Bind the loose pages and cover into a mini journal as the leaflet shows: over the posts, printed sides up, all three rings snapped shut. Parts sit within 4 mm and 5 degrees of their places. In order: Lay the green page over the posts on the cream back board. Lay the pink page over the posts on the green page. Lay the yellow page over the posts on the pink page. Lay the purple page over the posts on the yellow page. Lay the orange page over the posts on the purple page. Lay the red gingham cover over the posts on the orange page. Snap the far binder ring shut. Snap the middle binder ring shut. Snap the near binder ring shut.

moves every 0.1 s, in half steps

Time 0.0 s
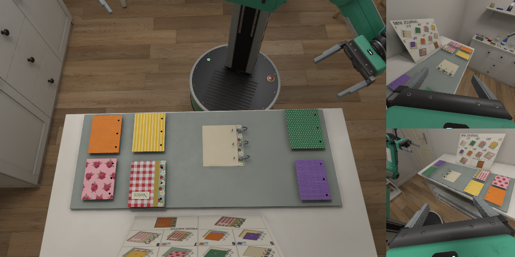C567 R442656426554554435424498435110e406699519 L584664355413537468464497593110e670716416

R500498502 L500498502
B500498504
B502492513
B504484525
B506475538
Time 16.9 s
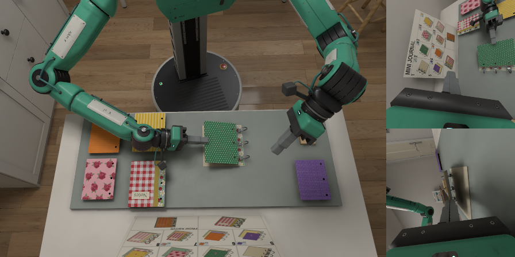C567 R502719331597526500474597501001e372689381 L542665303446571455513560579000e607677397

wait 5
R501496504
hold
hold
R500498502
hold
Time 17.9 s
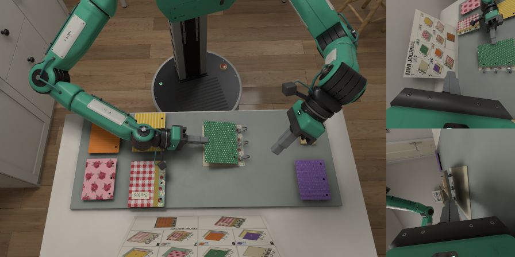C567 R502719331597526500474597501001e372689381 L542665303446571455513560579000e607677397

R500498502498500502521
hold
R500498502500500500500
hold
R502498502500500500511
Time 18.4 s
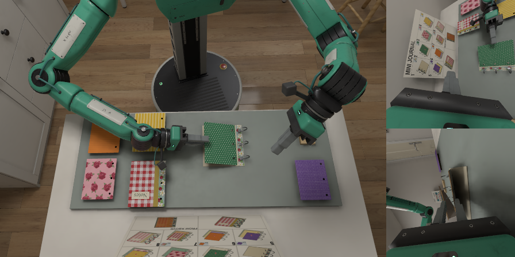C567 R502719331596526500474596500031e372688381 L542665303446571455513560579000e607677397

R505498503
R507498503500500500511
hold
hold
R490498501
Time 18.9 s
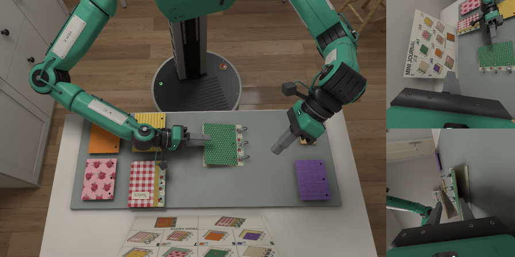C567 R502719331596526500474596501044e372689381 L542665303446571455513560579000e607677397

R478494503
R470486504
R464476503
R447472494
R429474484
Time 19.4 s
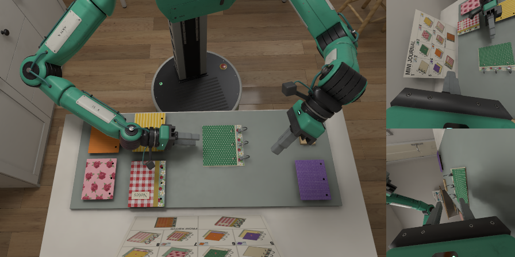C567 R491714330596527500473596500044e366685385 L542665303445571455513560579000e607677397

R412480477498500500500
R402488478498500500503
R397494477
R395496475
R397498475
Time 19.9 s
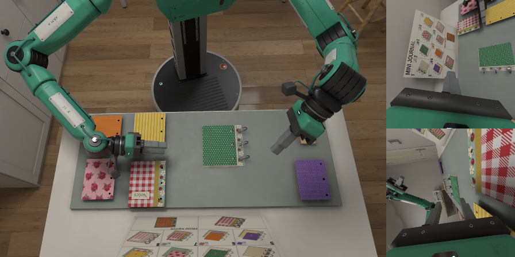C567 R464712323596527500473596500047e356678394 L542665303446571455513560579000e607677397

R397498475500502502500
R397498475
R397496475500500500504
R397498477
R397498477
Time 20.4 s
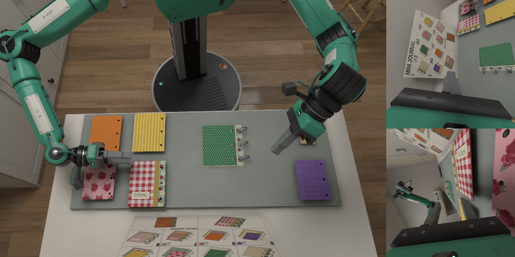C567 R439712316596527499473596500051e352672399 L542665303446571455513560579000e607677397

R397498475
R397498475500502502503e502494490
R397498475
R397496477
R399498477
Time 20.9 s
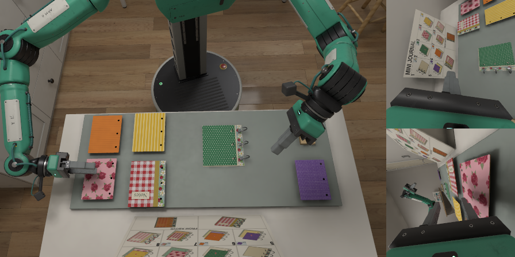C567 R410712308596528498472596500054e352671398 L542665303446571455513560579000e607677397

R401498476
R422498481
R444498488500500500503
R473498494
hold
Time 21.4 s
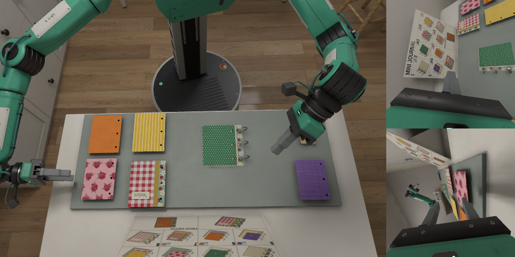C567 R391712303596528498472596501057e356674393 L542665303446571455513560579000e607677397

hold
hold
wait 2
R507510505
R513524508
R522532509
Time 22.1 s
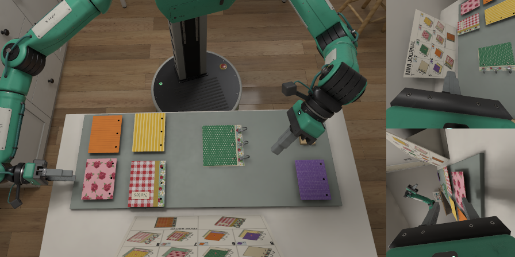C567 R392714303596528498472596501057e356675393 L542665303446571455513560579000e607677397

R525530506
R523524505
R520514501498502500500
R522506501
R525500502
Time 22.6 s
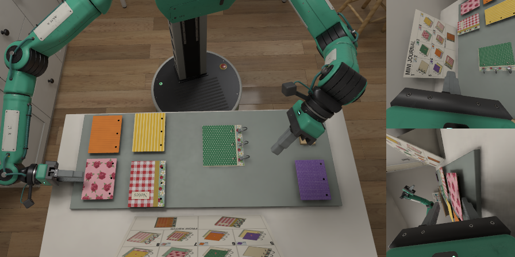C567 R398721303596528497472596500056e357677393 L542665303446571455513560579000e607677397

R523498503
R516498502
hold
hold
R503498504500500500460
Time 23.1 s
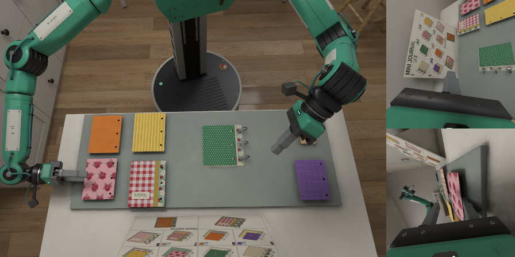C567 R401721303596528497472596500056e357677394 L542665303446571455513560579000e607677397

R503498504500500500460
R502498502500500500460
R502496502500500500473
hold
hold
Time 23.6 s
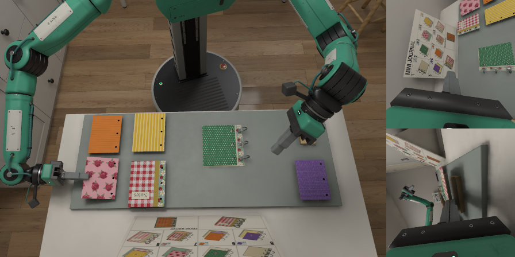C567 R402721303596528498472596500001e357677394 L542665303446571455513560579000e607677397

hold
hold
R501482504
R507466505
R534458511
R567460518
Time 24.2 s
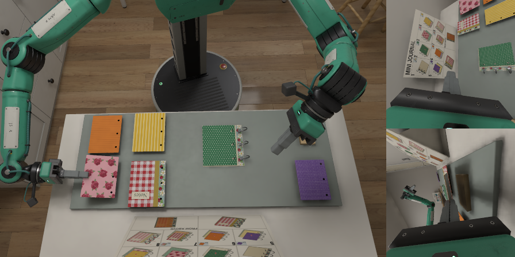C567 R403717304596528497472596500001e354674396 L542665303446571455513560579000e607677397

R591468525
R599478528
R601488529500500498500e496494503
R603492529
R603496529
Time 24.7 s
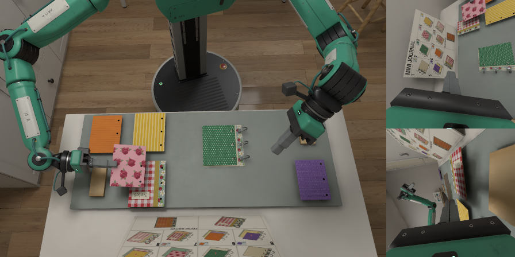C567 R430711311596527498473596500001e351671399 L542665303446571455513560579000e607677397

R605498529
R605498529
R603496529
R603496529
R603496529500500498500
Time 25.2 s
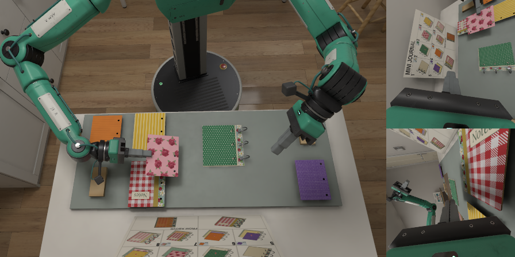C567 R458711319596527498473596501001e355675396 L542665303446571455513560579000e607677397

R603498529
R605498529
R603496529
R606498531e538520458
R603498527
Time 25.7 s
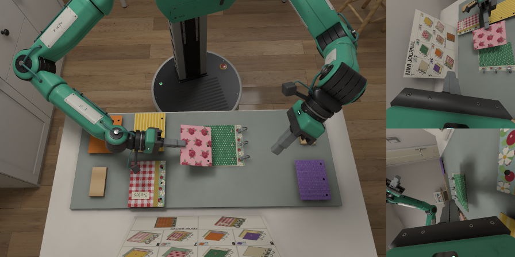C567 R486711327596526498474596501001e363682388 L542665303446571455513560579000e607677397

R599500526
R580506522
R557508518
R530506512
hold
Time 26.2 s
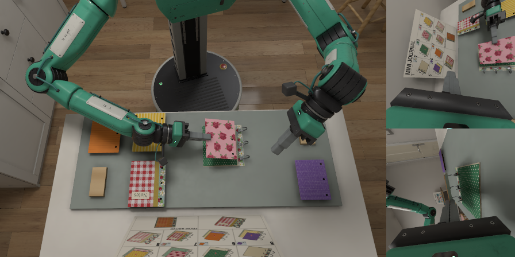C567 R504713332596526498474597501001e372686380 L542665303446571455513560579000e607677397

hold
hold
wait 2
R504502499
R508508499500500498500
R510510499
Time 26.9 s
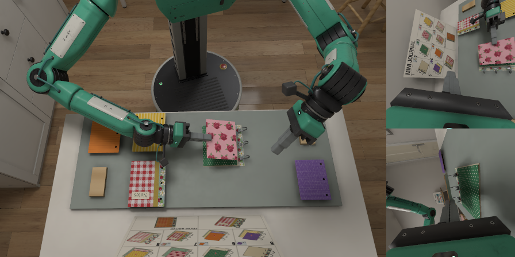C567 R505714331597526498474597501001e373687379 L542665303446571455513560579000e607677397

R508508499
R504506499
R502508502
R500508502
R500508502
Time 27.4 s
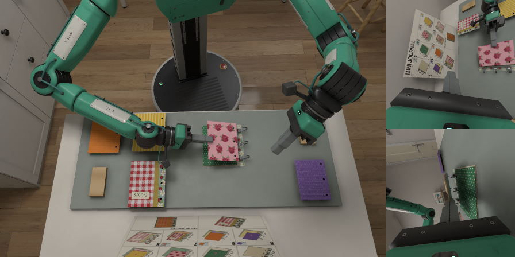C567 R506717331597525498475597501001e374689379 L542665303446571455513560579000e607677397

R502508502500500502500
R503508504501500504500
R502508502499500504500
R500508502499500504500
hold
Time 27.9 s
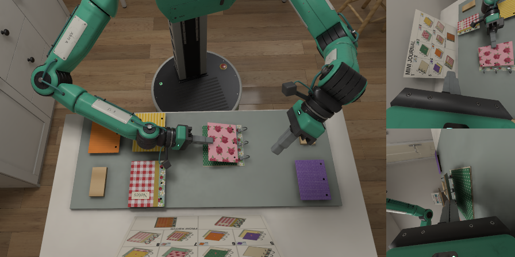C567 R506719331596528498472596500001e374689379 L542665303446571455513560579000e607677397

R500500502500500502500
hold
hold
R502498502500500500521
hold
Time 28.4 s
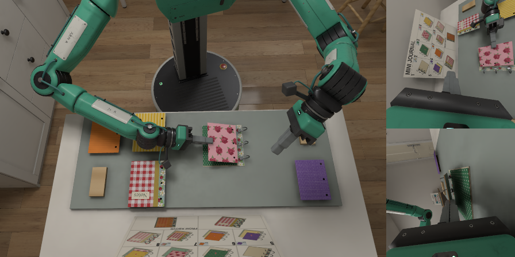C567 R506720331596529498471596501006e374688378 L542665303446571455513560579000e607677397

hold
hold
R501498504500500500506
R503498504
R506498501500500500506
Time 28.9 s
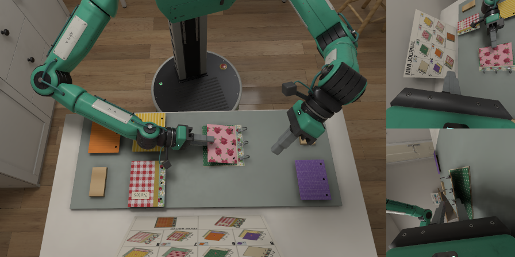C567 R506720331596529498471596501027e374688378 L542665303446571455513560579000e607677397

hold
R500498502
R488496504
R479494505
R470486504
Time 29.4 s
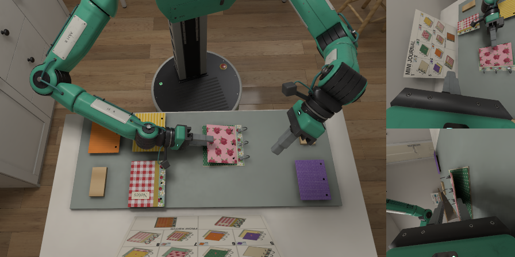C567 R504719331596529498471596501033e373688379 L542665303445571455513560579000e607677397

R464480505500498502509
R449480512499498504500
R432482516499500506517
R414484523501500508500
R407486526501500508511
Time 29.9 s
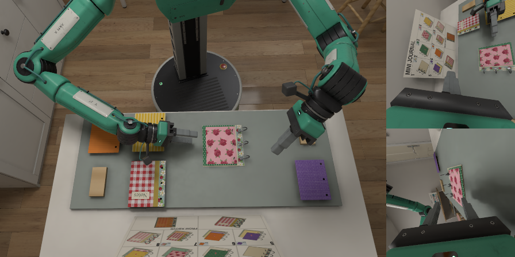C567 R488715334594533498467594501054e362679387 L542665303445571455513560579000e607677397

R405486524499498510500
R407486526499498510512
R407484524501500510500
R405484526501500510511
R403484525499498510500
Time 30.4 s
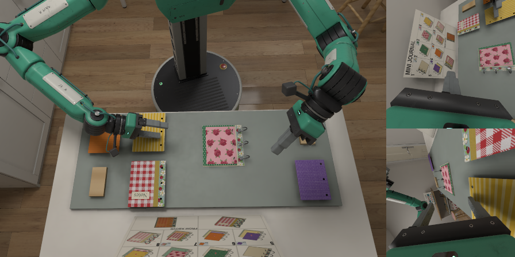C567 R465712339591541498459591501086e348664403 L542665303445571455513560579000e607677397

R403486525499498508511
R405486524501498508500
R410484523501500510505
R428486521499500508500
R448490516499498506500
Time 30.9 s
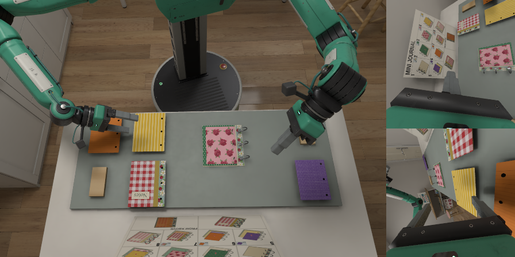C567 R438708345587549498451587501104e341646417 L542665303445571455513560579000e607677397

R473496508
R492498503
hold
hold
R510512502500502500495
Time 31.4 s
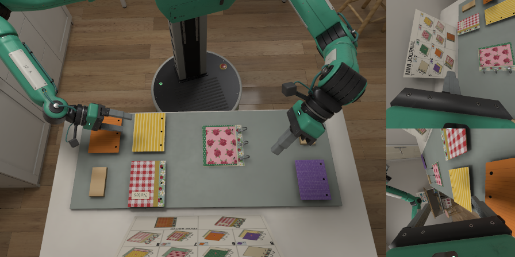C567 R434708345587550499450587500104e341644418 L542665303446571455513560579000e607677397

R520526501500502498500
R530534500
R530532500502500498500
R527524502
R521514503
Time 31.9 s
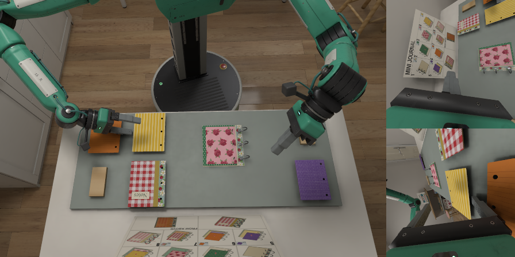C567 R441716345588548499452588501101e342650414 L542665303446571455513560579000e607677397

R521508503
R518504501
R514500502
R510498501
hold
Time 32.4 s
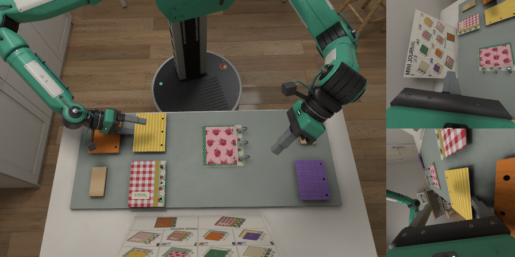C567 R444717345587549499452587501099e343653412 L542665303446571455513560579000e607677397

hold
hold
R502498502500500500460
R502498502500500500460
R503498504498500500460
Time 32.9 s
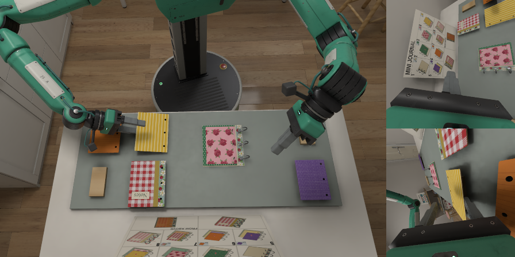C567 R445717345588548499452588501059e343654412 L542665303446571455513560579000e607677397

R501498504498500500460
R501498504500500500460
R500498502500500500466
hold
hold
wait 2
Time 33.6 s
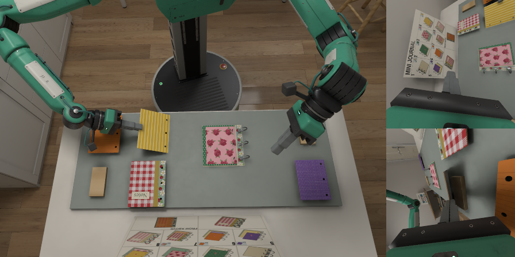C567 R445717345587548499452587501001e343653412 L542665303446571455513560579000e607677397

R502482502
R506468501
R536468495499500496500
R569476486501500492500
R592484476500502488500
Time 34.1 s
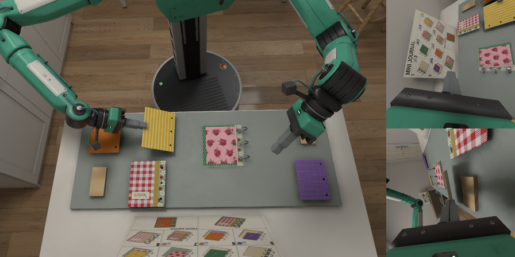C567 R450712344588547499453588501001e344657409 L542665303446571455513560579000e607677397

R597490475498502488500e532562443
R600494477498500488500e541562435
R600492477498500488500e545558435
R600494477498502488500
R600496477498502488500
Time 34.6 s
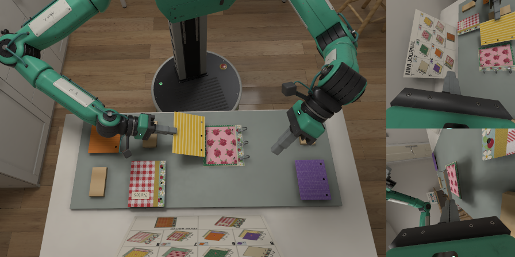C567 R476710337593537498463593501001e355672393 L542665303446571455513560579000e607677397

R600500477500502486500
R592502478500502488500
R574506483499500490500
R555510490499500494500
R528508496499502496500
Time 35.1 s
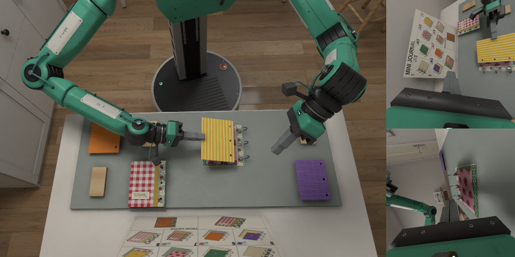C567 R500712332596526498474596501001e369685382 L542665303446571455513560579000e607677397

hold
hold
hold
R503502504500498500500
R507508503500496500500
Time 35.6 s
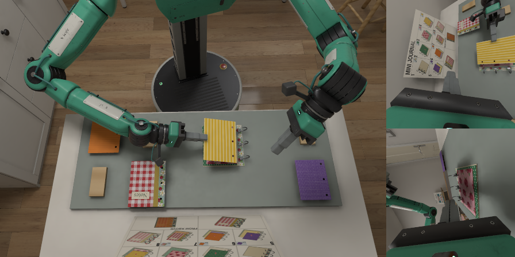C567 R501713331597525497475597501001e370686381 L542665303446571455513560579000e607677397

R509510503500494500500
R507508503502494500500
R502508502
R503506504
R503506504
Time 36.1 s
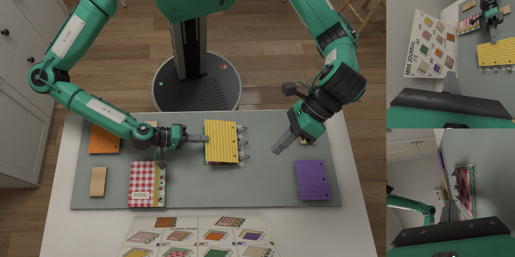C567 R502715331597525501475597501001e372688381 L542665303446571455513560579000e607677397

R501508504
R500510502500500502500
R500510502
R502510502
R500508502
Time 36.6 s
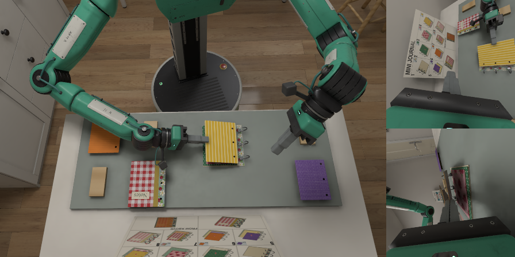C567 R503718332597526501474597501001e373690381 L542665303446571455513560579000e607677397

R500504502
R500500502498500502500
hold
hold
R500498502500500500521
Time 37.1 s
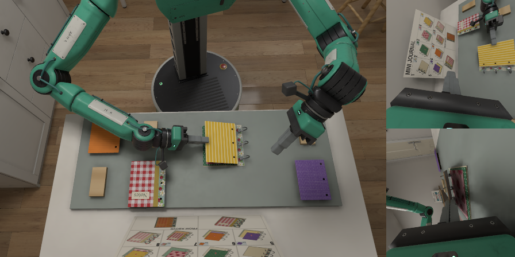C567 R502719331596527501473596501001e373689381 L542665303446571455513560579000e607677397

hold
hold
hold
R502498502500500500508
R505498503
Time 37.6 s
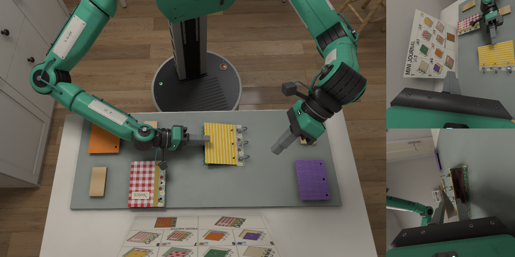C567 R502719331596527501473596501029e373690381 L542665303446571455513560579000e607677397

R507498503500500500507
hold
hold
R490496503
R478494503
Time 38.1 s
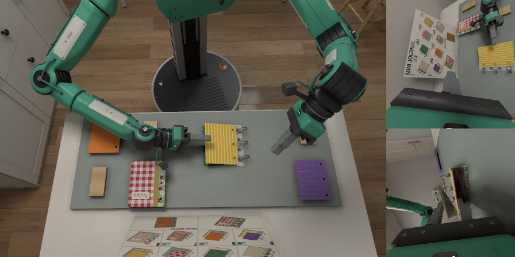C567 R502719332596527501473596501037e372689381 L542665303445571455513560579000e607677397

R470486502
R474476502500500500503
R508464489
R551456474500500498500
R582458464
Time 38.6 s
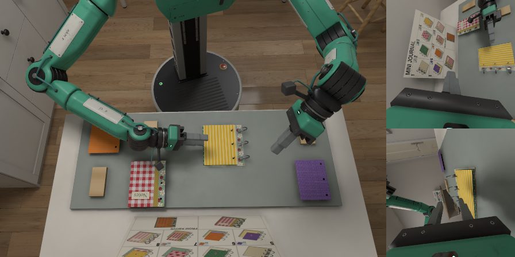C567 R502712329597526501474597501040e373687379 L542665303446571455513560579000e607677397

R591464460500500500504
R595470458498502502500
R595480458498502502503
R597490457
R596498455498500500503
